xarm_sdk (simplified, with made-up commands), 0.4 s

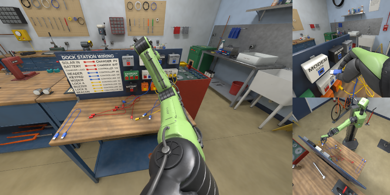R 428 -707 354, 47 -42 -77, -53 -84 14, 4, tips 15 33 125, 19 58 126, 6 45 63, -10 43 55. Base. Head -60 36. Camera 94 -76 556, 41 -70 -58, -86 -50 0
arm.set_servo_cartesian([427.7, -707.3, 354.2, 170.0, -38.1, -25.9])
arm.set_gripper_position(33)
arm.move_thumb(15.2, 32.7, 124.5)
arm.move_index(18.8, 57.5, 126.1)
arm.move_middle(6.2, 45.4, 62.7)
arm.move_ring(-10.4, 43.1, 55.4)
base.move(0.0, 0.0, 0.0)
head.move(-59.8, 35.5)

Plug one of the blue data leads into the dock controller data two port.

arm.set_servo_cartesian([404.1, -725.8, 283.2, 172.6, -40.4, -43.8])
arm.set_gripper_position(0)
arm.move_thumb(19.1, 54.7, 116.5)
arm.move_index(19.7, 34.7, 115.9)
arm.move_middle(6.1, 45.4, 62.8)
arm.move_ring(-10.4, 43.0, 55.4)
